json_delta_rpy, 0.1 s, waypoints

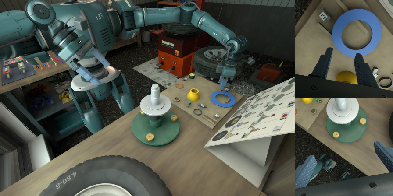R 328 -50 291, 33 43 -84, 78 -63 -1, 110. L 513 470 94, -5 7 -100, 58 -81 -9, 41. Base. Camera 767 -158 526, -63 41 -66, 59 80 -6

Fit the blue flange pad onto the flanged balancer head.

{"right": {"position": {"x": 0.2, "y": -0.4, "z": 0.1}, "rotation": {"roll": 0.3, "pitch": -0.3, "yaw": 0.0}}, "left": {"position": {"x": 5.7, "y": 31.7, "z": -16.5}, "rotation": {"roll": 0.7, "pitch": 0.0, "yaw": 2.0}}, "base": {"forward": -0.5, "left": 0.5, "turn_left": 0.0}}
